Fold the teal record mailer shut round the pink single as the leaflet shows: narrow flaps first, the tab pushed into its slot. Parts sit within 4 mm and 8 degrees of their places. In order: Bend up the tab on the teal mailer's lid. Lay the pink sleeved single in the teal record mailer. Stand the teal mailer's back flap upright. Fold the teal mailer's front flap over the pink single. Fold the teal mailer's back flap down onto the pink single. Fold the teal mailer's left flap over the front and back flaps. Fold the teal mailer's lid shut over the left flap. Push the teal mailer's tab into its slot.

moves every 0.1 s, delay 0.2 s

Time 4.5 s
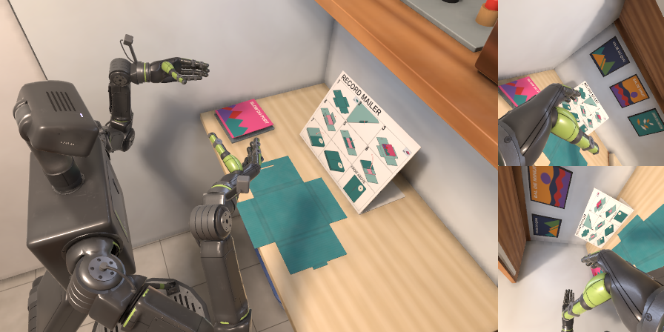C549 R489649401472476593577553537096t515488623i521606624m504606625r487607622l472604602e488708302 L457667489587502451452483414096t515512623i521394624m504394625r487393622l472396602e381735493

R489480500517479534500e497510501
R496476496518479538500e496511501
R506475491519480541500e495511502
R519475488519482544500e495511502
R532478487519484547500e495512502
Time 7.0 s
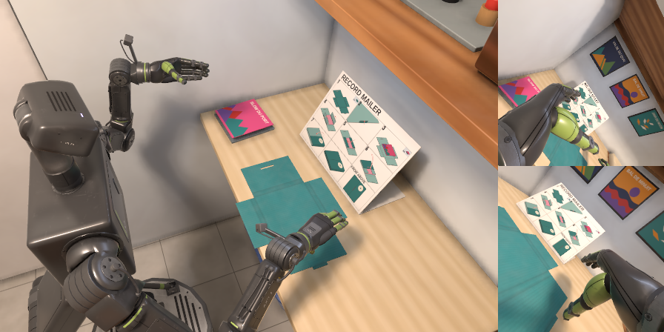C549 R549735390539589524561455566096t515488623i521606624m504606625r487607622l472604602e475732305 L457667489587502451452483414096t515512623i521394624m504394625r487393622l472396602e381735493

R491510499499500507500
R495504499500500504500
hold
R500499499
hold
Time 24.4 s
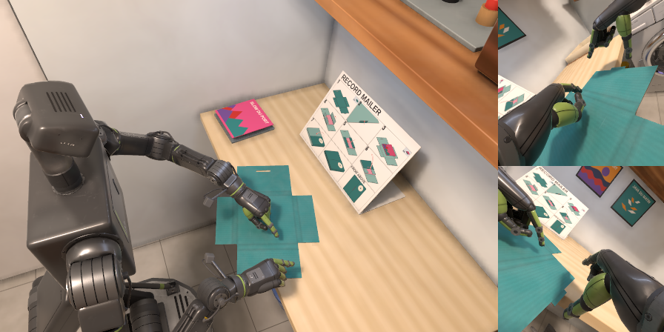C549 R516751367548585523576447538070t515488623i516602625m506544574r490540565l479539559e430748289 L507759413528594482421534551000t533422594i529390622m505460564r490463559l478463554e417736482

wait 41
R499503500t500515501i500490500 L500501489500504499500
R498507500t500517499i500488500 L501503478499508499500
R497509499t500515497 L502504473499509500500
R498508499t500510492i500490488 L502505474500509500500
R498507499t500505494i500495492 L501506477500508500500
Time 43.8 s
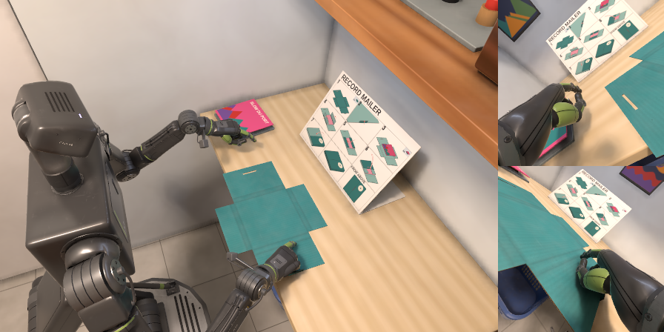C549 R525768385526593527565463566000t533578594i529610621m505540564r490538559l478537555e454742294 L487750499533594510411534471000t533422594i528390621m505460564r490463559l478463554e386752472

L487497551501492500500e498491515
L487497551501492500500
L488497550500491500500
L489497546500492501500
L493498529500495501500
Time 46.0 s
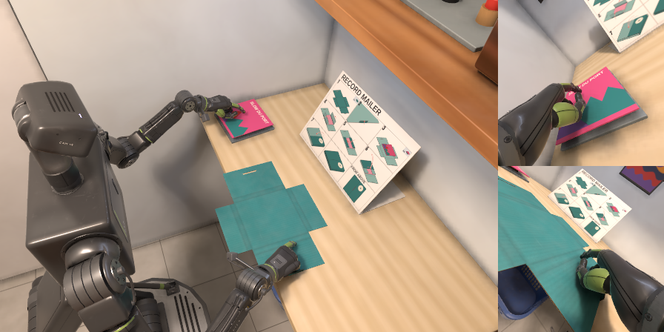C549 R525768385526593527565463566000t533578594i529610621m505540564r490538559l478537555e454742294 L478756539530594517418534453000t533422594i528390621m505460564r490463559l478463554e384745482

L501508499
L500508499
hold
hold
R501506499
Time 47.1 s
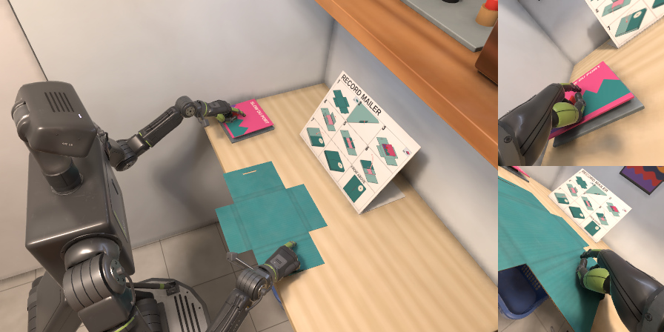C549 R525768384526593527565463566000t533578594i529610621m505540564r490538559l478537555e455742294 L478761539531593518419536454000t533422594i529387620m505460564r490463559l478463554e383747480

L492504496i500509503
L490504495t500501502i500510504
L489504494
L489504494i499511504
L489504494
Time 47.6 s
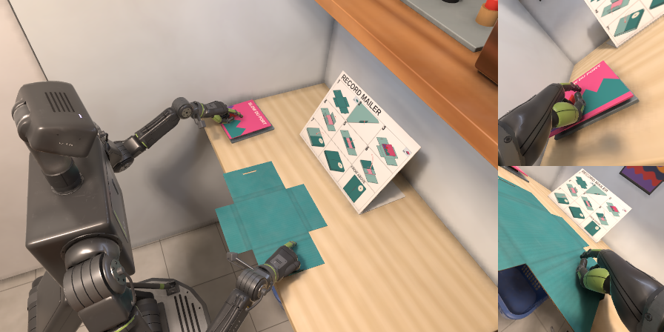C549 R525768384526593527565463566000t533578594i529610621m505540564r490538559l478537555e455742294 L475761538532593518419536454000t533422594i530386620m505460564r490463559l478463554e380747479

Ri498493503 L489504495
L491503495i498512504
L494501497i498512504
L498497498i498513504
L499491499
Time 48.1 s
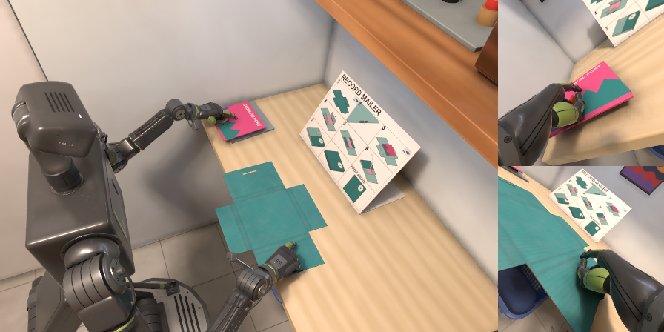C549 R525768384526593527565463566000t533578594i529610622m505540564r490538559l478537555e455742294 L470761535532593518419536454000t533422595i529388621m505460564r490463559l478463554e375748477

Ri498494502 L497480498501501499500
L493470495503502495500i499506502
L489469492505503491500t500500499i501494498e484502492
Ri499494502 L487472489507504487500i501491497
L486475488508505485500i501491497
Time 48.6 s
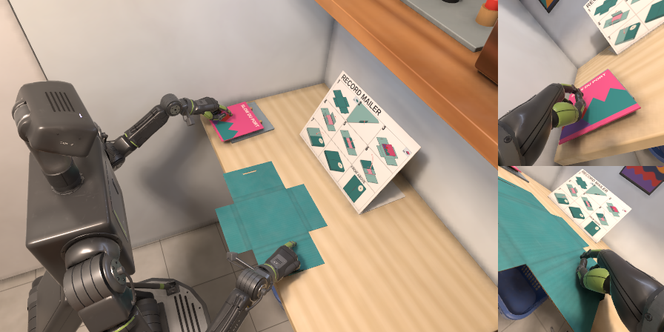C549 R525767385526593527565463566000t533578594i529610622m505540564r490538559l478537555e455742294 L467751534536591519420541456000t533422595i527401625m505460564r490463559l478463554e372747478

L486477490508504486500
L492485494505502491500i500498499
L498494498i500499500
hold
hold
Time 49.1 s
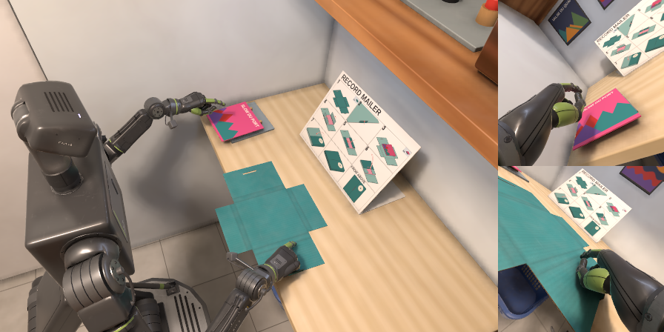C549 R525768384526593527565463566000t533578594i529610621m505540564r490538559l478537555e455742294 L462740530556579526429562467000t533422594i529391621m505460564r490463559l478463554e361749471

Ri498493502
hold
Lt500502503i499500500
Lt499515516i496501501m500499501r500500501
Lt493544531i491502502m501498505l501499501
Ri499493502 Lt488570528i490504502m501499506r500498505l501500501
Lt487567515i492504501m501498508r500499504l501499504
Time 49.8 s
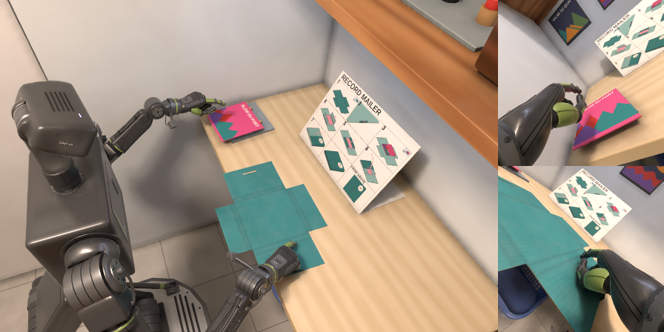C549 R525768385526593527565463566000t533578594i529610621m505540564r490538559l478537555e455742294 L462740530556579526429562467000t532430604i526390622m505460565r490463559l478463554e361749471

Lt488549501i495503501
Ri498492503 Lt492527496m500498504r500500502
hold
Ri498491503 Lr500499501l500499501
Ri498492503 L501502499t500487501i500511502r500498502l500499501
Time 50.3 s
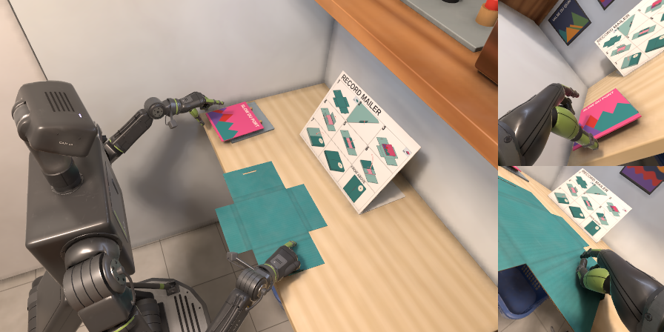C549 R525768385526593526565463566000t533578594i529610621m505540564r490538559l478537555e455742294 L462740530556579526429562467068t516509624i516394624m507457574r490461564l479462558e361749471

L501506499501501498500t500485500
L502509499502501497500t500486498i499513500
L502510500502500497500t500493496i499509496
L502510499501500498500t500490501i500513501m500500499r500500499l500500499
Ri499492503 L501509499501500498500t500501501i500501498m499500500r499500500l501500500
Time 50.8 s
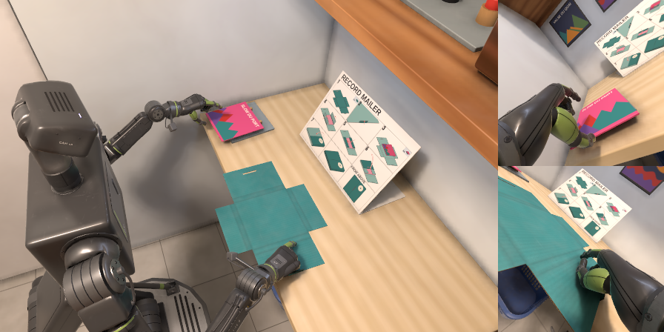C549 R525768385526593527565463566000t533578594i529610621m505540564r490538559l478537555e455742294 L462743530559577527430564469048t515496623i515409625m506457574r490460566l478461559e360749470

L501509500502500497500t500498498i500502498
L502509500502500497500t501488500i501513498m500500498r500500499l500500499
L502510500501500497500t500503499i500499496m501500500r500500501l500500501
L502509500501500498500t500501499i500498500
L503508501501500498500t500494500i500505499m500500499r500500499l500500499
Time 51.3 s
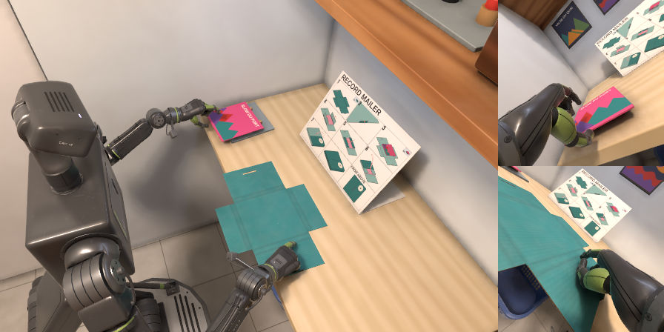C549 R525767384526593527565463566000t533578594i529610621m505540564r490538559l478537555e455742294 L463748530562573528434569470032t516486623i515421623m506457573r490460565l479461559e358750467

L504507501t500504498i500496499m500500501r501500500l501500500
L505507501t500500501i500500499m499500500r500500499
L506506502t500494501i500505499m500500498r500500498l500500498
L505504502t501483499i502516497m500500497r500500497l500500497
Ri498493502 Lt501486499i501513498m500500497r500500497l501500497
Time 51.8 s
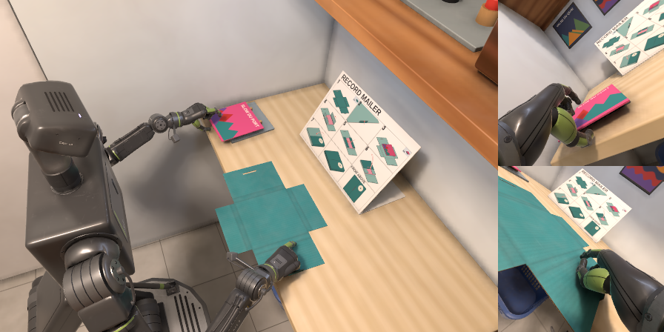C549 R525767384526593527565463566000t533578594i529610621m505540564r490538559l478537555e455742294 L464752530564571529435571471038t516490622i515417621m506457574r490460565l479461559e357749467

Lt501493499i501505499m500500497r500500497l501499497
Lt500500499i500498501m500500497r500500497
Lt500503500i500497501m500500497r500500497l500500498
Lm500500497r500500497l500500498
Lt500501500m500500497l500500498
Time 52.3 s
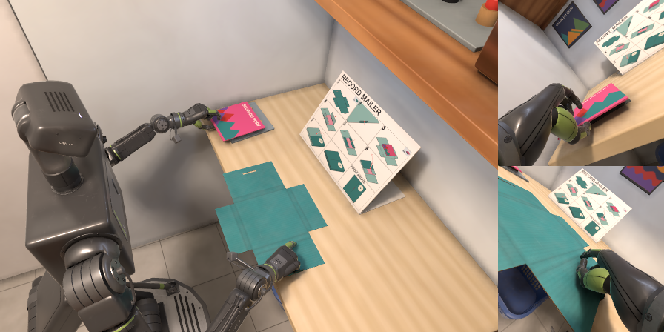C549 R525768385526593527565463566000t533578594i529610621m505540564r490538559l478537555e455742294 L465753531564571529435571471017t516475622i517430619m506456569r490460561l479460555e358749468

Li500501500m500500497r500499498l500499498
Lt500499500m500500497
Lm500499498r500499499l500499499
Lr499499499l500499499
Ri498493503 Lt497499500m500499499
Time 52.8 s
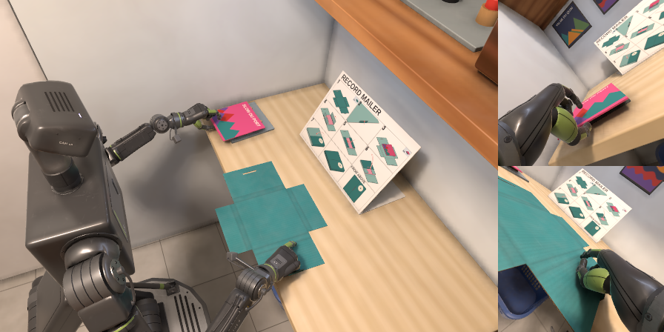C549 R525768385526593527565463566000t533578594i529610621m505540564r490538559l478537555e455742294 L465753531564571529435571471019t516477622i516430620m506456564r491459558l479459552e358749468

L502499499t497503501i500496502m500500501r500500501l500500501
L503498500t500513503i499487505m500500506r500500504l500501503
L503497500t501519503i499482505m500502508r500501508l501502507
Ri499492503 L502497500t501517501i499485503m500500506
L502497500m500500506
L502498500r500500502l500500502
Ri499493502 L502499500t500501500i500499500
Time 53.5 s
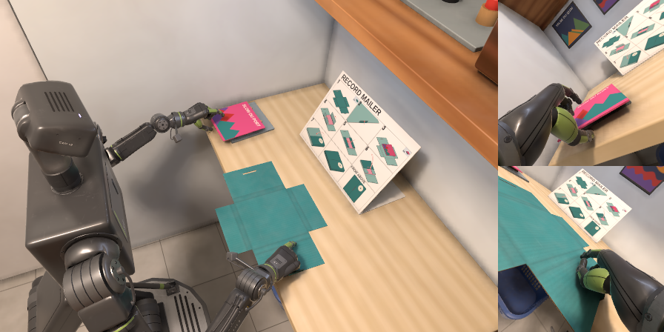C549 R525768385526593527565463566000t533578594i529610622m505540564r490538559l478537555e455742294 L466752531564571529435571471043t515493625i515412625m506457570r490460564l479461557e358750468

Ri499494502
hold
Ri498493502
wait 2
L503501499t500497497i500504494
L505502499t500494497i500504499
L506503500t501486500i501513500m500500498r500500498l500500499e505502499
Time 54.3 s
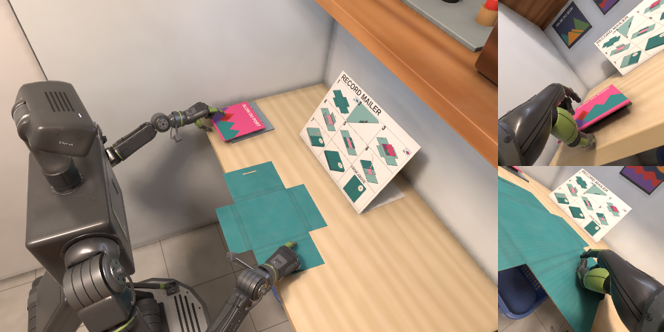C549 R525768385526593527565463566000t533578594i529610621m505540564r490538559l478537555e455742294 L466752531564571529435571471048t515497624i515410625m506456574r490460566l479461559e359750468

L506503501t500499497i500500498m500501500r500500501l500500501e505502500
L506503501t500496502i500506498m500500499r500500499l501500500e505501501
L507502502t501489500i501512497m500500497r500500498l501500498e506501502
L508501503t499504497i499496498m500500501r500500501l501500500e507500503
L509501503t498507496l500500501e507500504
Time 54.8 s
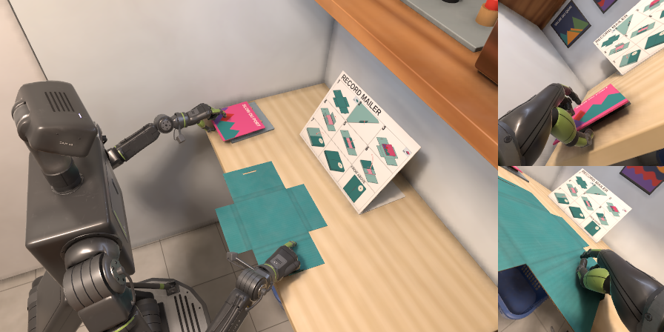C549 R525768385526593527565463566000t533578594i529610621m505540564r490538559l478537555e455742294 L469754532564571529435571471032t515486623i516422621m506456573r490460565l479461559e362751468

L508500503t499511496i499488499r500500502e507500504
L508499503t499504499e507501503
Le505500502
hold
L501499500
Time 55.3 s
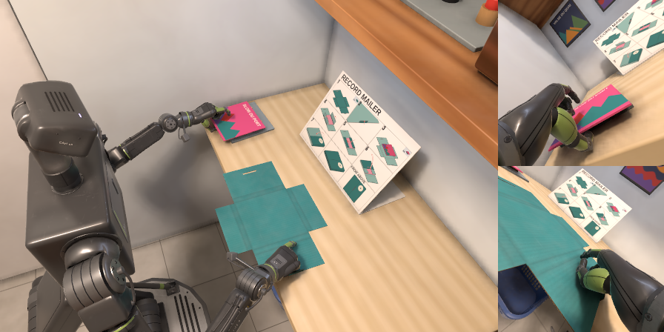C549 R525768385526593527565463566000t533578594i529610621m505540564r490538559l478537555e455742294 L473754533564571529435571471042t514493619i515413620m506457575r490460566l479461560e365751470

Ri499493503 Lt501500499
hold
Ri499492503
Lt500496493i500505492
L501498499t500495493
Lt500495492i500504492
L502498500t501495494i501504494
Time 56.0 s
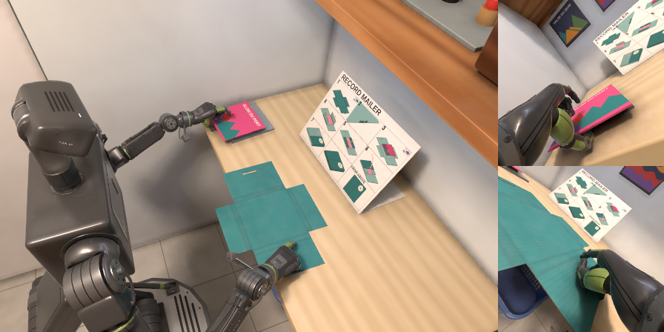C549 R525768384526593527565463566000t533578594i529610621m505540564r490538559l478537555e454742294 L473754533564571529435571471040t515491617i515415618m506457575r490460566l479461560e366750470

L502498501t501496495i501505496
L501498500t501496497i501505498
L500497500t501496498i501504499
Ri498493502 L499496500t501495499i501505499
L499496500t501495500i501505500
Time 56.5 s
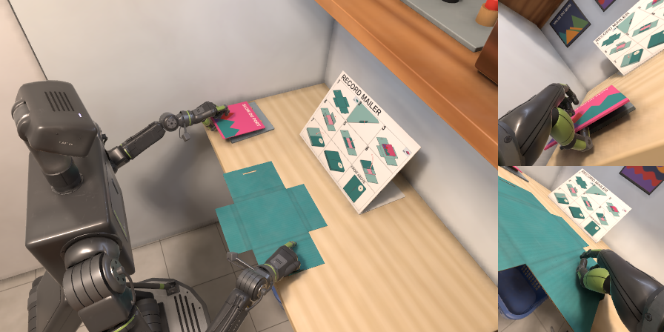C549 R525767384526593527565463566000t533578594i529610622m505540564r490538559l478537555e454742294 L473753534564571529435571471028t516484607i516423608m506457575r490460566l479461560e366751470

L499496499t500496500i500505500
L499495499i500505500
L499495499t500498500i500505500
L499495499i500505500
L499495499t501496500i501505500
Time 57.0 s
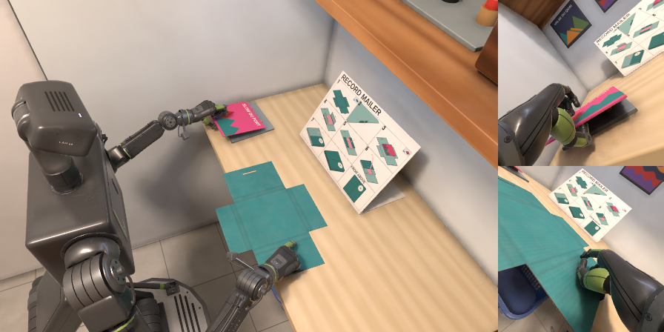C549 R525768385526593527565463566000t533578594i529610621m505540564r490538559l478537555e454742294 L472751534564571529435571471019t517478607i517431608m506457575r490460566l479461560e366750470

L500495499i501505500
L500495499t500495499i500505500
L500495499i500505500
L500495499t500496500i500505500
L500496499t500496500i500505500
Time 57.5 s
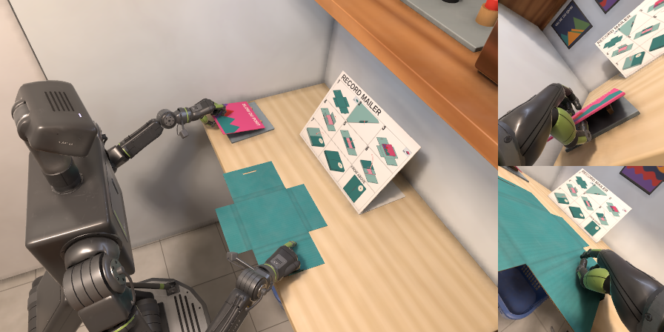C549 R525768385526593527565463566000t533578594i529610621m505540564r490538559l478537555e454742294 L472749533564571529435571471011t517474607i518438608m506457574r490460566l479461560e366750470

L500495499t500496500i500505500
L500495500t500496500i500505500
L501494500t501496500i501505500
Ri498493503 L502494500t500496500
L502494500t501495497i501505496m500500499r500500499l500500499
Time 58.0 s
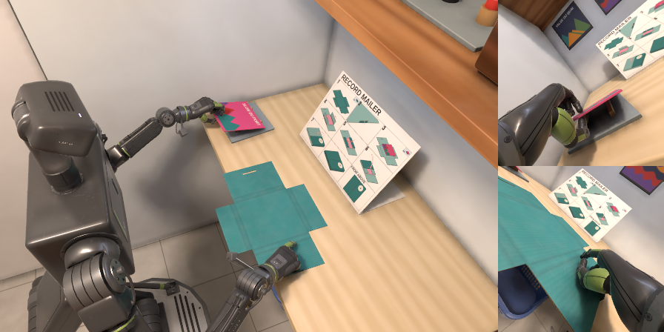C549 R525768385526593527565463566000t533578594i529610621m505540564r490538559l478537555e454742294 L471747533564571529435570471002t517468607i519445608m506457574r490460566l479461560e366750470

L504492501t501490493i502510492m500500497r500500497l500500497
L506489502t502485490i503514489
L508485503t502486492i503513492m500500497r500500497l501500497
L510482503t501485492i502514492m500500497r500500497l501499498
L512479504m500500497l501499498
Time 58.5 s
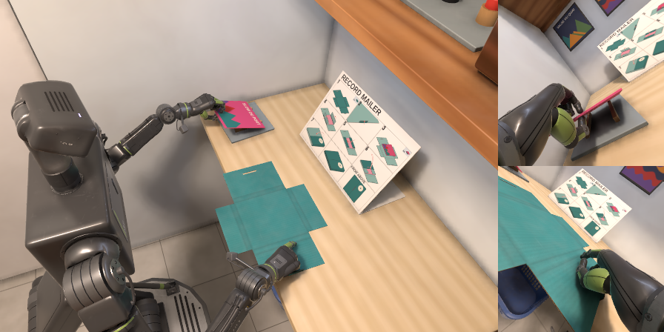C549 R525768384526593527565463566000t533578594i529610622m505540564r490538559l478537555e454742294 L472743534564571529436571471000t518465606i519447607m506457572r490460564l479461557e368750472

L514478506i503513492m500500497r500500497l500500498
Ri499492502 L512477505m500500497l500500498e518496511
L507476502m500500497r500499497l500500498e513496509
L502474500e508495509
L500473500i503513490m500500497r500499498l500499498e507494510
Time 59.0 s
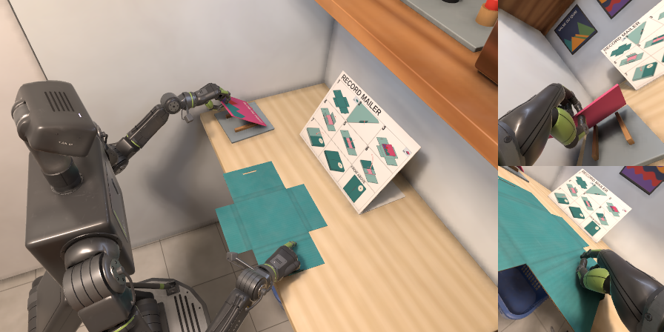C549 R525768385526593527565463566000t533578594i529610622m505540564r490538559l478537555e454742294 L478732536564571529435571471000t518464605i519449608m506456568r490460560l479460554e376748477

L500478499500501499500e505495508
Lm500499498r500499498
L501497499500500500500
hold
Ri498493503 Lr499499499l500499499
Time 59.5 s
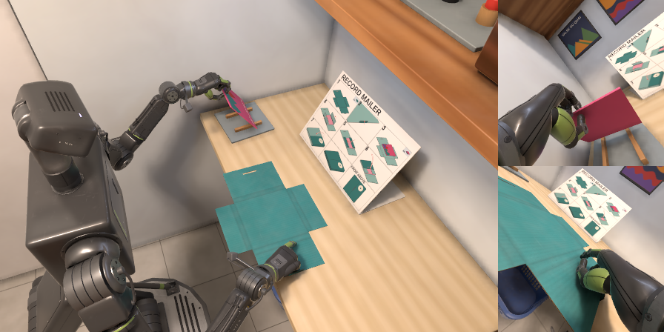C549 R525768385526593527565463566000t533578594i529610621m505540564r490538559l478537555e455742294 L478721536565571529436571471000t517463605i519449608m506456564r490459557l478459552e379746481

L502498495
L505497487
L507496480
L508495477
L510496472
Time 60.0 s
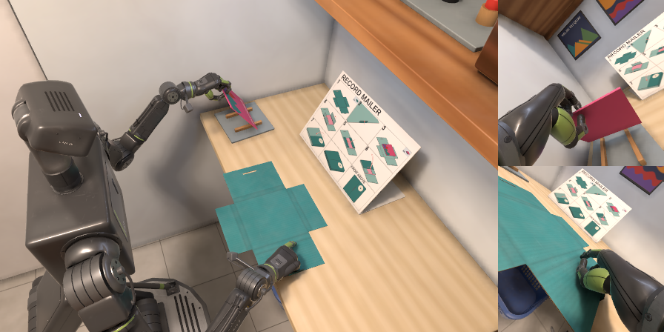C549 R525768385526593527565463566000t533578594i529610621m505540564r490538559l478537555e454742294 L479721534564571529435571471000t517463605i519449608m506455563r490457556l478458551e380747480

L512497466500501500500
L514499459t502488494r500499500
L516500454500502500500
L517501451
Ri499492503 L517502451500502500500
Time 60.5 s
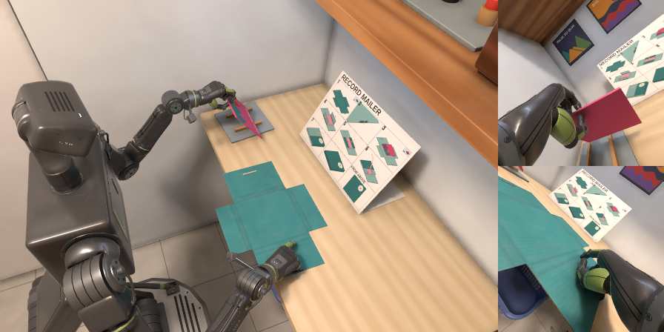C549 R525768385526593527565463566000t533578594i529610621m505540564r490538559l478537555e454742294 L484719518565571529435571471000t517463605i519449608m506455563r490457556l478458551e385752472

L517502451
L517502451500502500500e511507478
L517501450e504502492
Ri498493502 L517502451500502500500e503500498
L517501451499502500500e507500496
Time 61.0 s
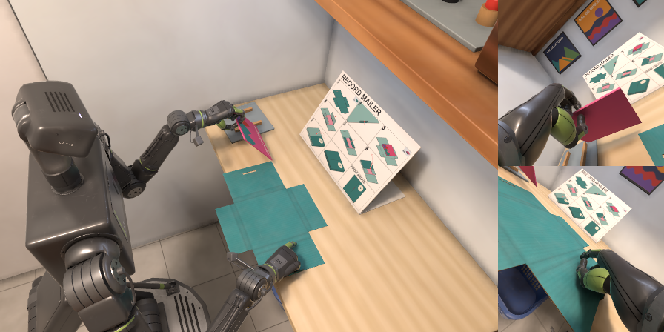C549 R525768384526593527565463566000t533578594i529610622m505540564r490538559l478537555e454742294 L493720488566570527435571474000t517463605i519449608m506455563r490457556l478458551e393757457

L517502451499502500500e510499498
Ri498492502 L517502451500502500500e512497502
L517502451500502500500e516495505
L517501451i503514488e520494506
L516501452500502500500e524492506
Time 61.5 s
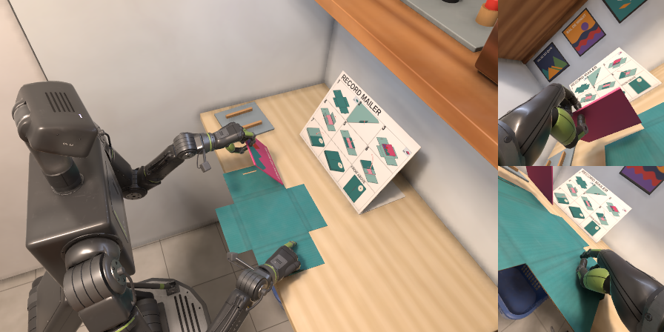C549 R525768384526593527565463566000t533578594i529610621m505540564r490538559l478537555e455742294 L501722464566570525434571475000t517463605i519449608m506455563r490457556l478458551e397757456

Ri498491503 L515503454e525491505
L514506458499502500500e523491503
L512508465e520492501
Ri497490504 L509510472e515494501
L507511477e512495501
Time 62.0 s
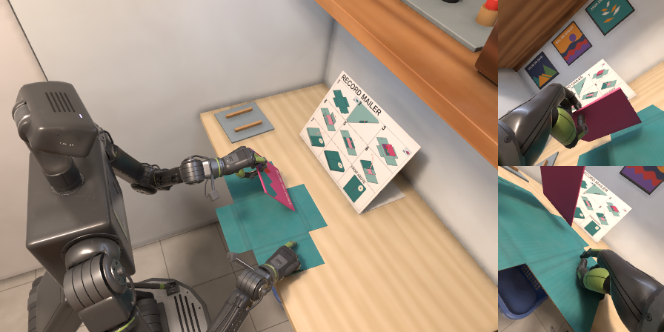C549 R525768384526593527565463566000t533578594i529610621m505540564r490538559l478537555e455742294 L508724439567570524434571476000t517463605i519449608m506455563r490457556l478458551e409753458

L506511480e509496498
Ri497491503 L505512483e505500494
L504514486e501503491
L503514490e497503492
L500513495e494503496
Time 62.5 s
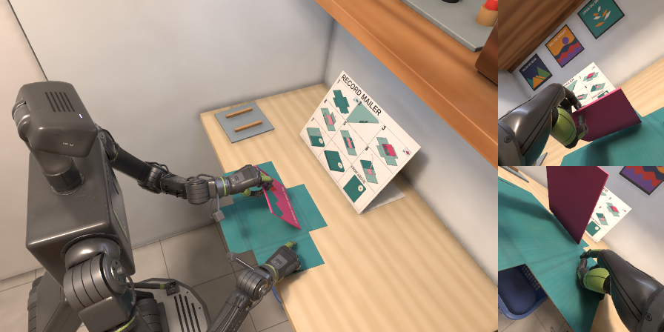C549 R525768385526593527565463566000t533578594i529610622m505540564r490538559l478537555e455742294 L512730427567570523434571476000t517463605i519449608m506455563r490457556l478458551e415751457

L496514498
L492515498
Ri498491503 L490516498500500501500
L489516498
L489518497
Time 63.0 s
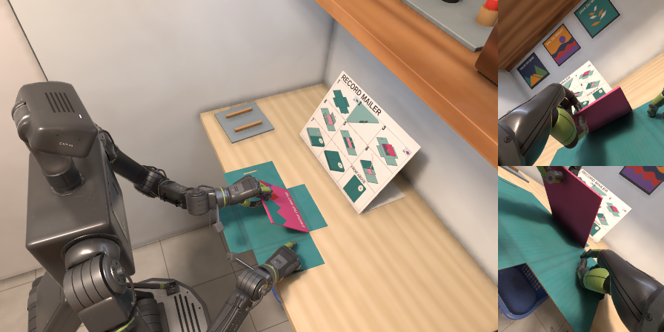C549 R525768384526593527565463566000t533578594i528610621m505540564r490538559l478537555e455742294 L511737423567570523434571477000t518464605i520449607m506455563r490457556l478458551e411753454

L490520497
L491520498e487503502
L492519498e489502503
L494518499t502485492i503513491
L495517499
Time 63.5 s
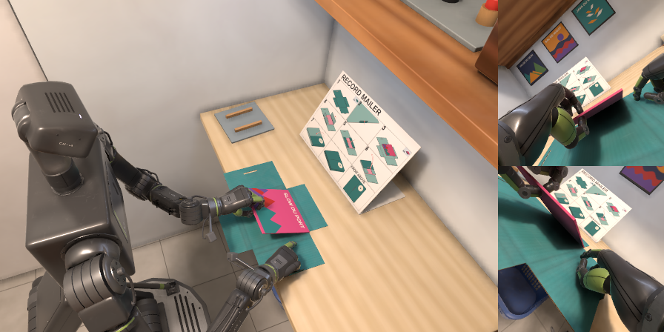C549 R525768384526593527565463566000t533578594i529610621m505540564r490538559l478537555e455742294 L505747421567570523434571477000t518466607i520449607m506455563r490457556l478458551e403756454

L497512499
L499507500
Ri498490503
Lt502483490i503512492
hold
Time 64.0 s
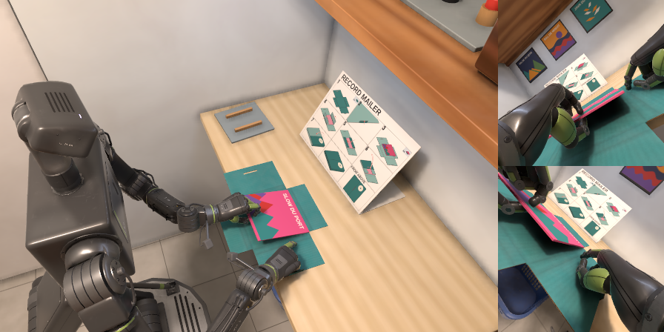C549 R525768384526593527565463566000t533578594i529610621m505540564r490538559l478537555e455742294 L503754421567570523433571477000t518467608i519449607m506455563r490457556l478458551e399757455

L500499501
L499499502
L498500502t502482489
L497500502
R501504500 L497500502
R502501502 L497500502
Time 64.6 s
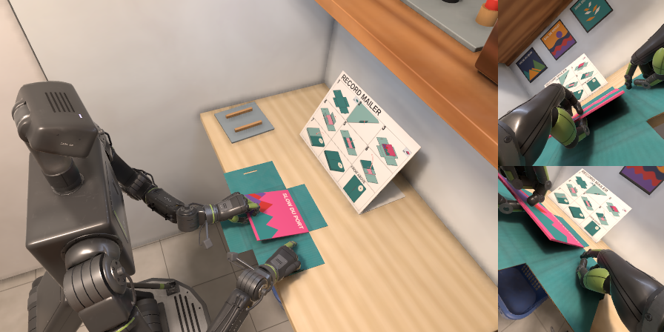C549 R525768384526593527565463566000t533578594i529610621m505540564r490538559l478537555e455742294 L502754421567570523433571477000t518467608i519449606m506455563r490457556l478458551e398757455

R503496502 L497500502
R502489501 Li503511493
R503484503498497501500i498495501
R506481509499490500500i500501500 L499499500500500500500
R510485514499485500500i502507498 L499499500
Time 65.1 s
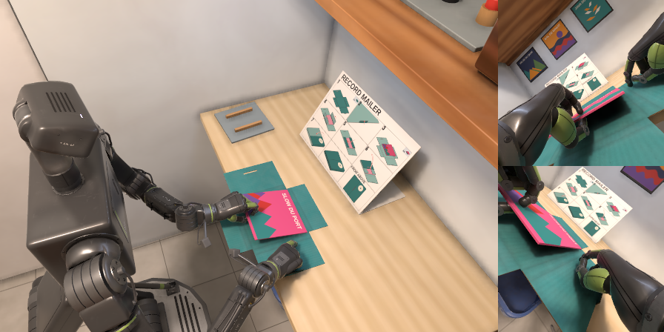C549 R527765385524594525566465567000t533578594i527601624m505540564r490538559l478537555e457741295 L501754422567571523433571477000t518467608i519449606m506455563r490457556l478458551e397757456

R512490516500482500500i502508498
R512494517500481500500i501506498 Lt502482488i502511494
R513495517500481500500
R513496518501481500500
R513497518501481500500
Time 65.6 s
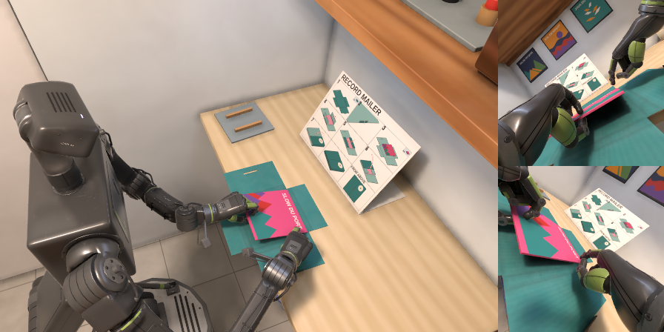C549 R533759393516594530543466584000t533578594i529609622m505540564r490538559l478537555e470732297 L501754421567570523433571477000t518467608i520449606m506455563r490457556l478458551e397757456

R510500515500485499500
R505506510500490499500
R501510505500495500500
R499510502
R499509500 Lt502482487i502511495
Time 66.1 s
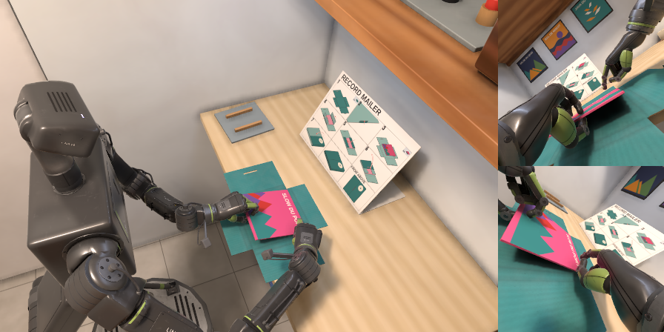C549 R538761400507594533520466592000t533578594i528610621m505540564r490538559l478537555e479728308 L501754422567570523434571477000t518467608i520449606m506455563r490457556l478458551e397757456

R499507500
R499505500
R499505500
R499505500
R499504501
